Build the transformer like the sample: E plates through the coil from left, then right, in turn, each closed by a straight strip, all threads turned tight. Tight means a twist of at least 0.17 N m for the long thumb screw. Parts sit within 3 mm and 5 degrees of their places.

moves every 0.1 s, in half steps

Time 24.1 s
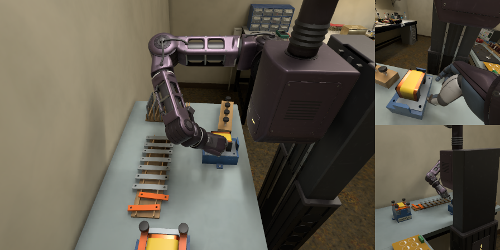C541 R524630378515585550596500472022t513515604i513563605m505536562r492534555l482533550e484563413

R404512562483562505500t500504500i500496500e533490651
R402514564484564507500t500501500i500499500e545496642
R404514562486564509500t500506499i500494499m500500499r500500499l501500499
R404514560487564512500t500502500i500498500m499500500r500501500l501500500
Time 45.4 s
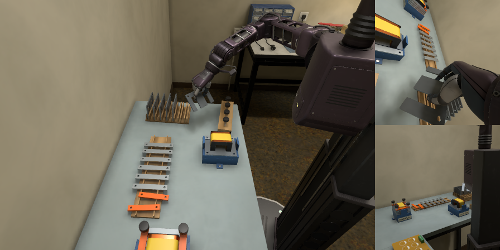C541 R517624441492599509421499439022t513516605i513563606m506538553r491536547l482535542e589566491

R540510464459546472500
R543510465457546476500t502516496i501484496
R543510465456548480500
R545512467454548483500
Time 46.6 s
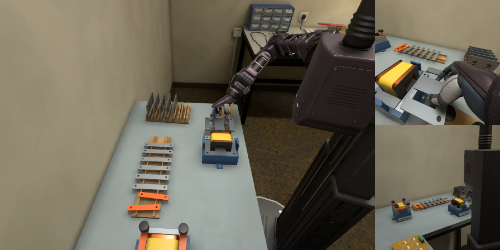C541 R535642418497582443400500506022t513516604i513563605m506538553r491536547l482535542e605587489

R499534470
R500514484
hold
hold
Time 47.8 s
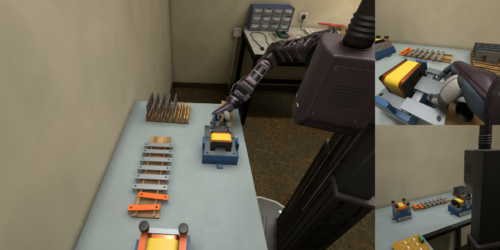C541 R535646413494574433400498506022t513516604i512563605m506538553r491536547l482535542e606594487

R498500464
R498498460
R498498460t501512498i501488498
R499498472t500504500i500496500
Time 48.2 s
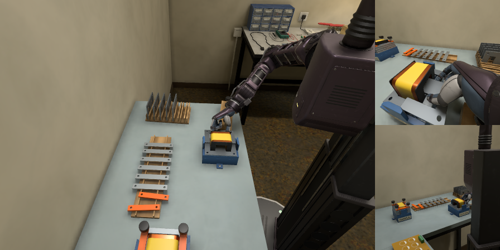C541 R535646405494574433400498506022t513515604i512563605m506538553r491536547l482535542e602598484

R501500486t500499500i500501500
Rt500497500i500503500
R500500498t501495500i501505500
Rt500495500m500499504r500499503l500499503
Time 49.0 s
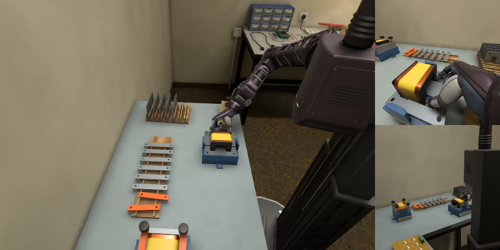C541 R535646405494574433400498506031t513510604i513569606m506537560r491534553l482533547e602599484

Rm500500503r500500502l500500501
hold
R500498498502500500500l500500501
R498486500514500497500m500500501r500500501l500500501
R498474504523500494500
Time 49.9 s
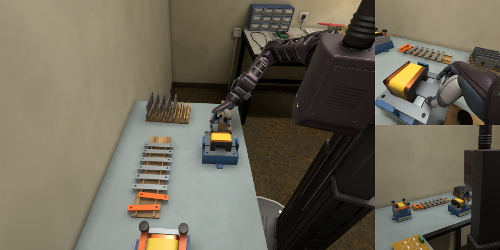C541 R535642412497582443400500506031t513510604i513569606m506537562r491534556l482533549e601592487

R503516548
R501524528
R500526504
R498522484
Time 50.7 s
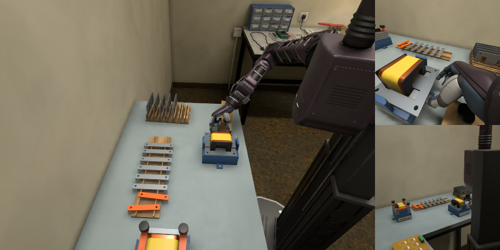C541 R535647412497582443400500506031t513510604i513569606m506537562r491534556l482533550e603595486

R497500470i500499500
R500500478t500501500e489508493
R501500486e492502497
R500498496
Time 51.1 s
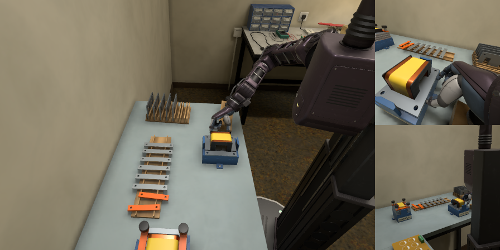C541 R535647409497582443400500506030t512510604i512568606m506537562r491534556l482533550e600597485

R501488508i500500499
R502476520
R503452528
R501432530
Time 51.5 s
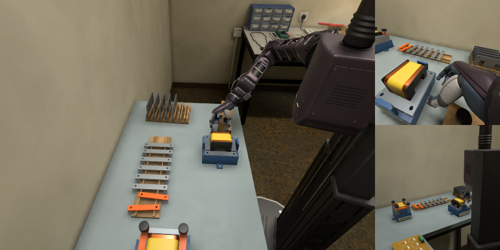C541 R535641413497582443400500506030t512510604i512568605m506537562r491534556l482533550e602592487

R500414524i500500501
R500414516
R501442506
R500476500
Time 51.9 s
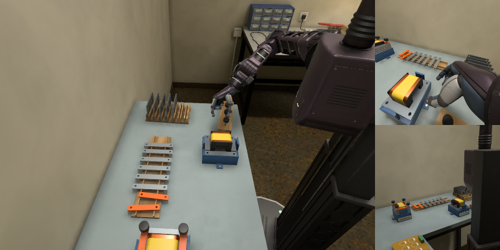C541 R535627417497582443400500506030t512510604i512569606m506537562r491534556l482533550e604583491

hold
R500500498
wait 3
R498500498
hold
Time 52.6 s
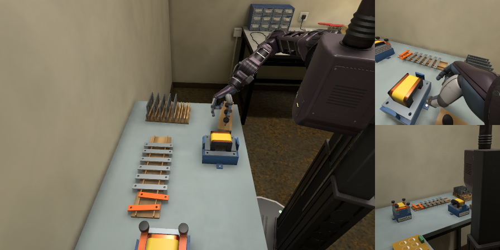C541 R535627417497582443400500506030t512510604i512568606m506537562r491534556l482533550e604582491

hold
hold
B501500500
B508503500
B522507500
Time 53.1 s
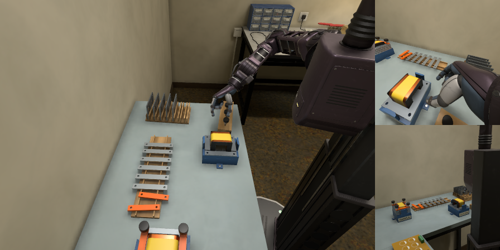C541 R535627417497582443400500506030t512510604i512568606m506537562r491534556l482533550e603582491

B537513499
B549516499
B554518500
R498502498 B553517500
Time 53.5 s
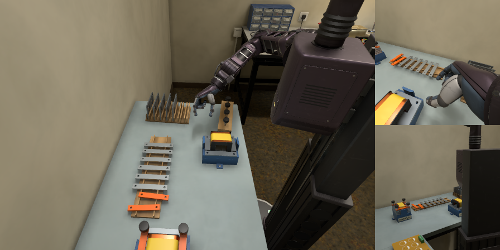C541 R514627417497582443400500506030t512510604i512568606m506537562r491534556l482533550e584582491

B546516499
B535512499
B519507500
hold
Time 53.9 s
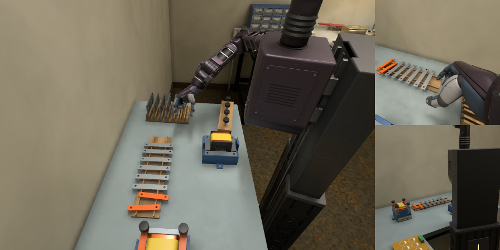C541 R498628418497582443400501506030t512510604i512568606m506537562r491534556l482533550e568582492

hold
hold
hold
hold
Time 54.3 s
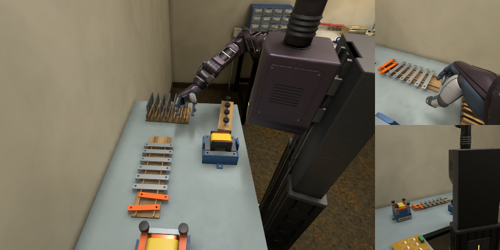C541 R500627418497582443400500506030t512510604i512568606m506537562r491534556l482533550e568582492

hold
hold
hold
R487502493504484502500t500505500i500495500
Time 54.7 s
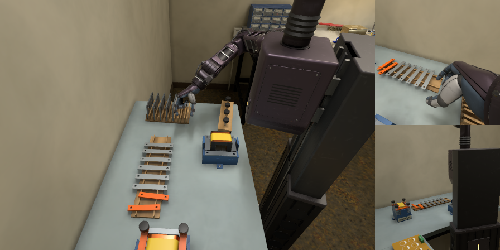C541 R499627418497582443400500506030t512510604i512568606m506537562r491534556l482533550e568582492

R472508487508468501500
R458512480512452503500t500505500i500495500
R454514479514444503500t500504500i500495500
R449514477517438506500t500504500
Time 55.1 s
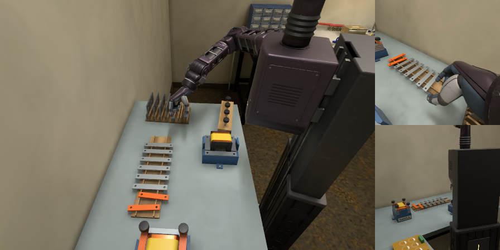C541 R493630415511586450403500477021t513516604i512562606m506537562r491534556l482533550e556579491

R451514477517438508500i500495499
R451514477515438510500t501508499i501490498m500500498r500501498l501500498
R453514475513438511500t500501500i500500499m499500500r501500500l501500500
R453512475511436513500i500503500
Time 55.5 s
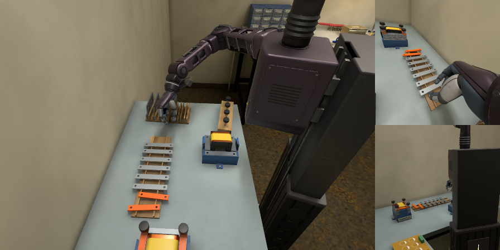C541 R483633412524591466420498440011t513522604i513555604m505537561r492534555l482533549e538577484

R455514475511436513500m500500501r500500501
R455514475510438515500i500502501
R455514475508438515500
R457514476506438517500
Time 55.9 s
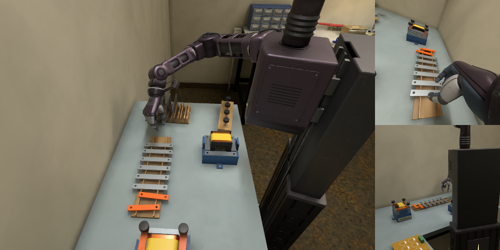C541 R474636408526595483453497412016t513519604i513560605m505537562r492534556l482533550e525582473

R459516478506440517500
R466524479504448516500
R474532483503458512500
R489544487501472508500
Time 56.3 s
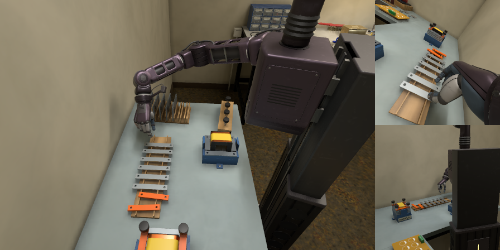C541 R467641404521598494488496401016t513519604i513560605m505537562r492534556l482533550e515586461

R501548492e492518477
R508536495e499512492
R504514498502500502500
hold
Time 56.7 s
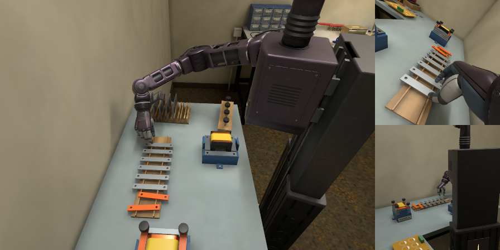C541 R467648404520598495494496400016t513519604i513560605m505537562r492534556l482533550e514589457

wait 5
R502498498
hold
R502498498
hold
hold
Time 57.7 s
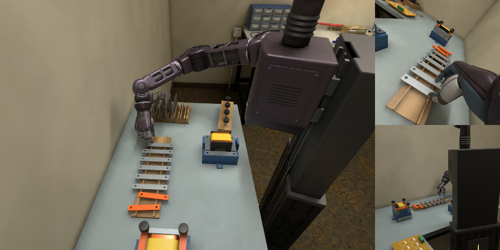C541 R467647404519598496494497400016t513519604i513560605m505537562r492534556l482533550e514588458

R506518497
R510536495
R512544495500500502500
R510538495
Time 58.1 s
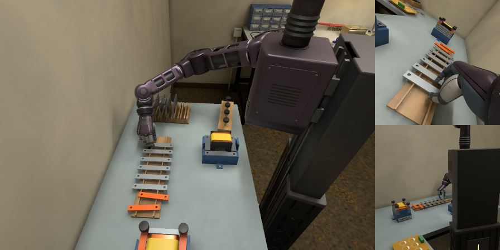C541 R468654403519598495494497400016t513519604i513560605m505537562r492534556l482533550e515592457

R506524497
hold
R500500498500500500500
Rt500505500i500495500
R502500498
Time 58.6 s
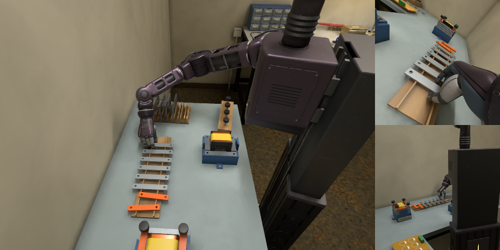C541 R469656403518598495494496400015t513520605i513559606m505537562r492534556l482533550e515593456

Rt500505500i500494500
Rt500504500i500494500
Rt500499500i500494500
Rt500505499i500494498r500500499
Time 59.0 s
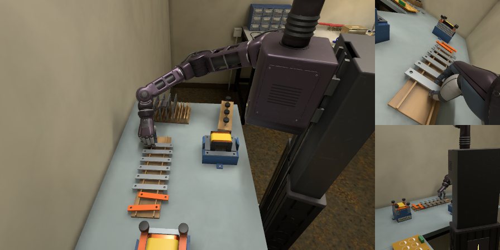C541 R469656403518598495494496400009t513524605i513554606m505537562r492534556l482533550e515593456

Rt501511497i502490496m500500497r500500498l500500498
Rt501517495i502487495r500500497
Rl500500498
Rt501516495i502486495m500500497r500500498l500500498
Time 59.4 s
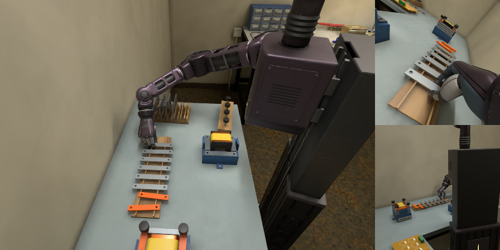C541 R469656403519598495494496400007t513524604i513552605m505537560r492534553l482533548e516593456

Rt502516495r500500498
Rm500500497r500500498l501500498
hold
Rm500500498r500500498l500500498
R500496496
R502476498m500500498r500500498l500500498
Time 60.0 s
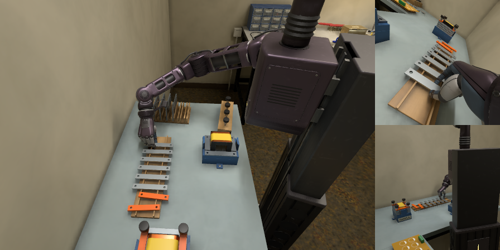C541 R469656403519598495494496400007t513525604i513552605m506537555r492533550l482533545e515593456

R502450498
R502424498
R502408498m500501498r500501499l500501499e497448526
R502402498e495444525
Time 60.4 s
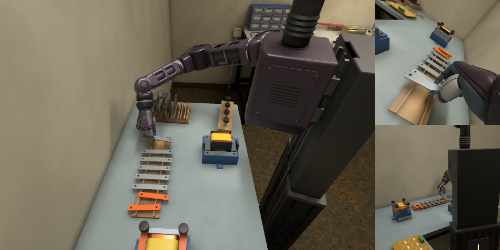C541 R469643403518598496494497400007t513525604i513552605m506538554r492534548l482534543e515587460

R502402498e494444521
R502412498
R502426498r499501499l500501500
R502454496
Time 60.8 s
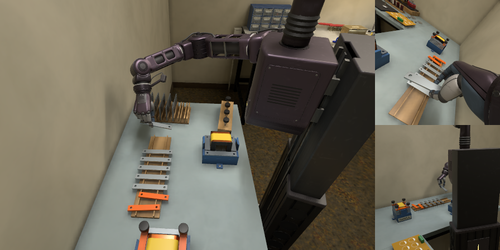C541 R469626403518598496494497400008t513525604i513552605m506538552r492535548l482535543e515577464

hold
hold
hold
hold
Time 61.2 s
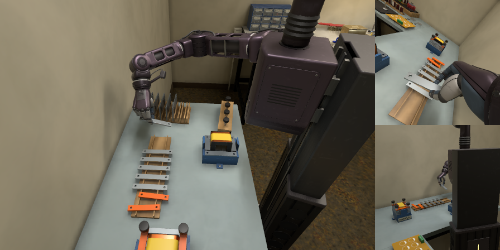C541 R469624403518598495494496400008t513525604i513552605m506538552r491535547l482535543e515576464

hold
B499499501
B498496501
B498494502
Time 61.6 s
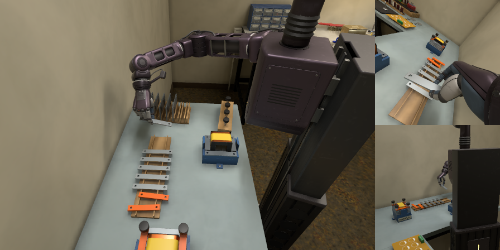C541 R469624403519598495494496400008t513525604i513552605m506538552r491535547l482535543e515576465

hold
hold
hold
hold
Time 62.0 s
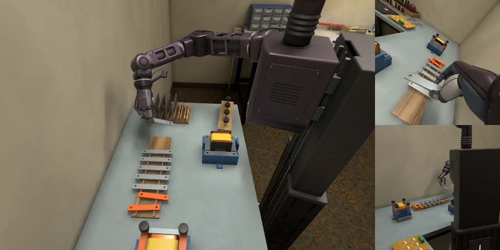C541 R470624404519598495494496400008t513525604i513552605m506538552r491535547l482535543e515576465

hold
hold
hold
hold
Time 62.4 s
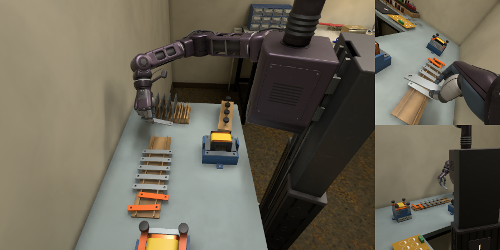C541 R470624404518598495494496400008t513525604i513552605m506538552r491535547l482535543e515576465

hold
R528504483500500496500
R555508468499498490500
R582514454500498484500
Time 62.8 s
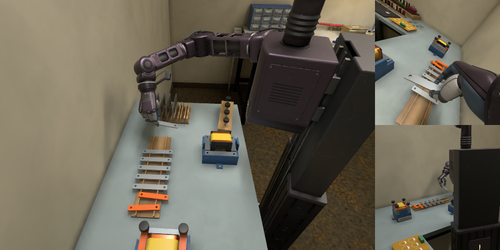C541 R477625401522597495495496400008t512525604i513552605m506538552r491535547l482535543e517577466

R593516448500498482500e511508511
R597518444500498482500
R597516446500498482500
R599516444500498480500
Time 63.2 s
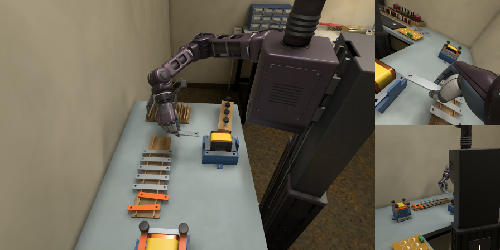C541 R496628390534594496496497400008t512525604i513552605m506538552r491535547l482535543e518580468

R597520446498498482500
R586530453498498484500e503528492
R573544464499498486500e503528492
R548554481
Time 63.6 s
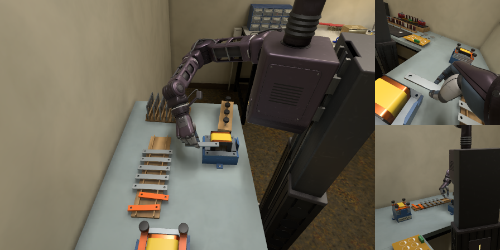C541 R513635382544590496497497400008t512525604i513552605m506538552r491535547l482535543e519585466

R526556495
R508538501
hold
hold
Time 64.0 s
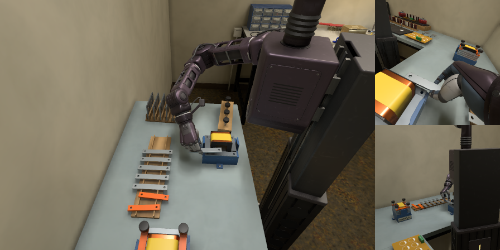C541 R514642383544590496497497400008t512525604i513552605m506538552r491535547l482535543e521589466

hold
hold
hold
hold
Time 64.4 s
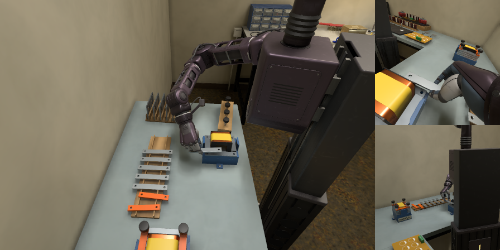C541 R514642383544590496497497400008t512525604i513552605m506538552r491535547l482535543e521589466

R504510502502498496500
R507522507501498494500
R507528507501498494500
R505526506t501512497i502489497r500501500
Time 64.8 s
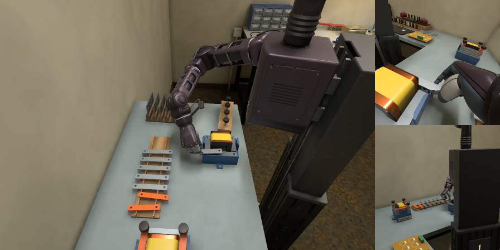C541 R515646384547588497498498400008t512525604i513552605m506538552r491535547l482535543e522591466

R502518502t500504499i500496499
Rt500499500i500501500r500499500
R500502498500500500500t500497500i500503500r500499500
Rt500495500i500504500
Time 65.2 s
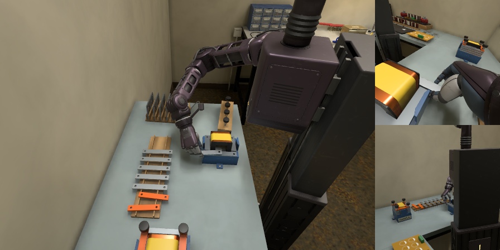C541 R515647384548588497498497400012t512522604i513555606m506538552r491535547l482535543e522593465

hold
Rt500498500i500503500m500499503r500500502l500500501
hold
Rt501499500
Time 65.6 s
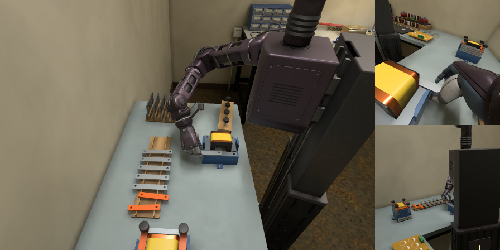C541 R515647384547588497498497400015t512520604i513559606m506537555r491535549l481535544e522593465

Rr500500501l500500501
hold
Rt501498500l500499501
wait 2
R500496498l501500500
R500486498
R498476496
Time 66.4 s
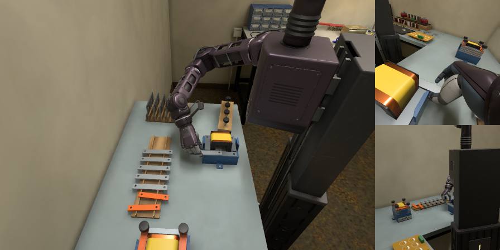C541 R515646384547588497498497400016t512519604i513559606m506537555r491535550l482535545e522592466

R481476494t501499501
R459480490m500500501r500500501l500499501
R436490484t500501500m500499504r500499502l500498502
R430500479m500500505r500498503l500499503
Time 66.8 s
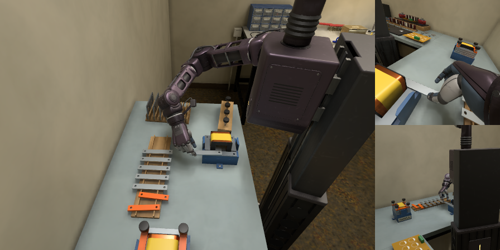C541 R506642382548588497498497400016t513519605i513559606m506536558r492534551l482533546e519591463

R442512480m500500505l501500503
R465520488m500500502r500500502l501500503e483506470
R491520495m500500502
R512516497r500500501
